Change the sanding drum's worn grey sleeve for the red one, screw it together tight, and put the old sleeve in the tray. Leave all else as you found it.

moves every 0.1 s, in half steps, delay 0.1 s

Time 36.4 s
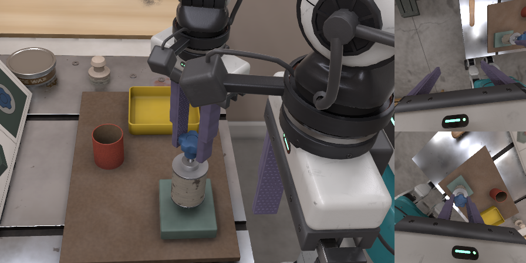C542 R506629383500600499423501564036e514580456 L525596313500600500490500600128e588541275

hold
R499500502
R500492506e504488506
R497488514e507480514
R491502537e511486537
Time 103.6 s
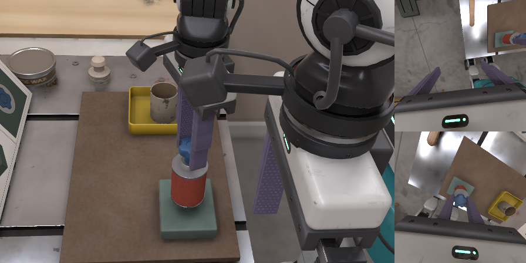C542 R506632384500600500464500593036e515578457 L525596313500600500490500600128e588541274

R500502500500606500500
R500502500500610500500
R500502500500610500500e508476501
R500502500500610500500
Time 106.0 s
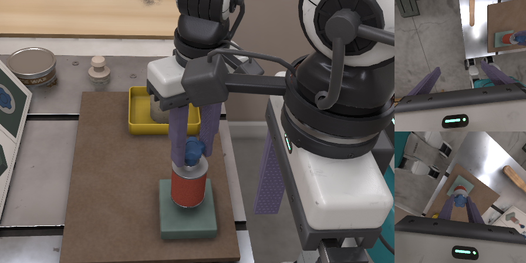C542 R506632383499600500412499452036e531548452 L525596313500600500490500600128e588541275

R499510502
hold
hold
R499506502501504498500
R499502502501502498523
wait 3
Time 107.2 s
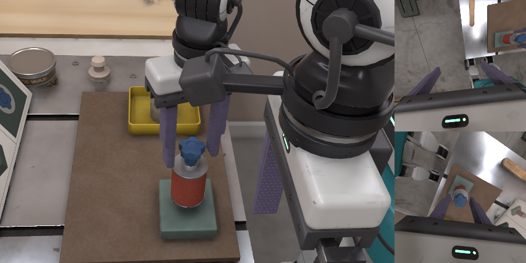C542 R506633384500600500408500460060e532547452 L524596313500600500490500600128e588541275

R502468501500500500520
R506442500
R517422500
R540424503
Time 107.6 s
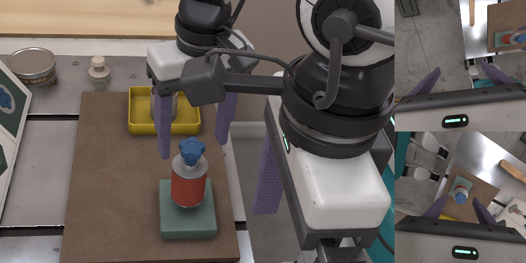C542 R506625384500600500408500460080e534544453 L524596313500600500490500600128e588541275

R556440505
R550458505
R533476503
R516490502
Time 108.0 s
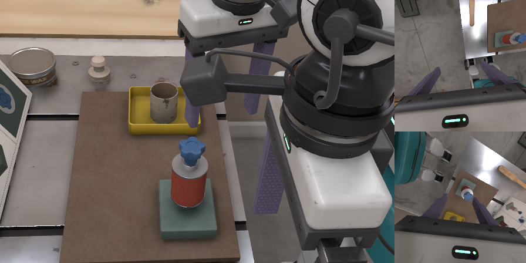C542 R516611385499600500408499460080e541539456 L525596313500600500490500600128e588541275

hold
hold
hold
hold
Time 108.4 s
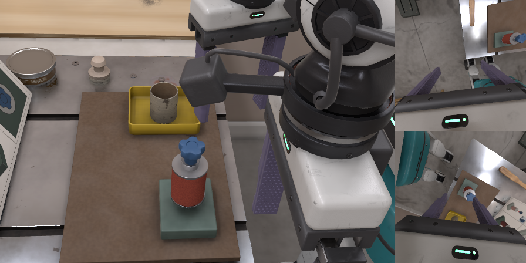C542 R518610385499600500408500460080e542538456 L525596313500600500490500600128e588541275

hold
hold
hold
hold
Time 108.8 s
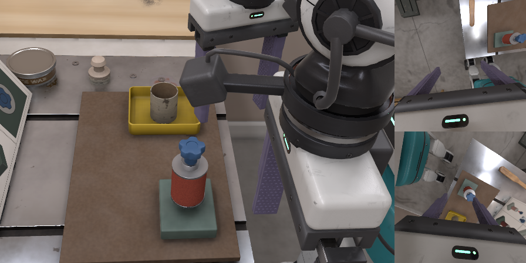C542 R518610385500600500408500460080e542538456 L525596313500600500490500600128e588541275

hold
hold
hold
hold
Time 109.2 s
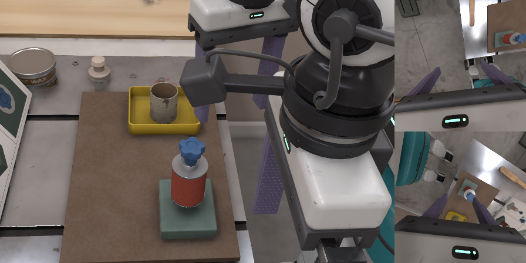C542 R518610385500600500408500460080e542538456 L525596313500600500490500600128e588541275

done
